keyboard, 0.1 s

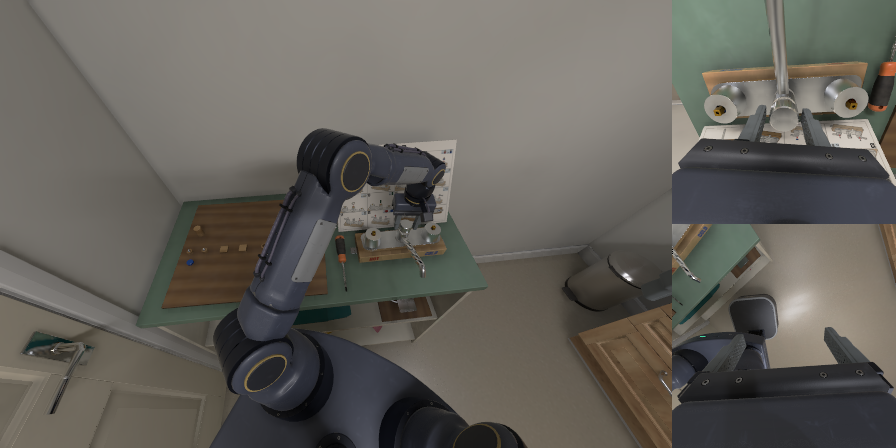R 470 297 99, 0 100 0, 90 0 -43, 110. L 221 598 467, 1 100 0, -100 1 3, 48. Base. Head 25 52. Camera 1583, 0 78 62, 100 0 0

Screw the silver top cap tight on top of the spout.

L> q12
